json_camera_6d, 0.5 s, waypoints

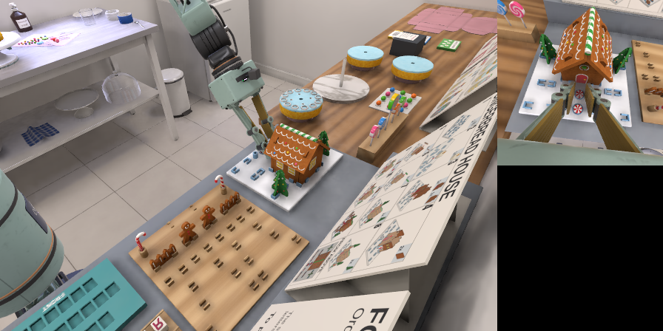R 68 -52 868, 50 84 22, -66 53 -53, 26. Base. Camera 1494, -6 -74 -67
{"arm": {"position": [0.068, -0.052, 0.868], "rotation": [0.562, -0.114, -0.819, -0.661, 0.533, -0.528], "gripper": 0.026}, "base": [0.000, 0.000, 0.000]}

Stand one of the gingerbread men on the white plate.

{"arm": {"position": [0.037, -0.085, 0.846], "rotation": [0.605, -0.123, -0.787, -0.623, 0.542, -0.564], "gripper": 0.026}, "base": [0.000, 0.000, 0.000]}
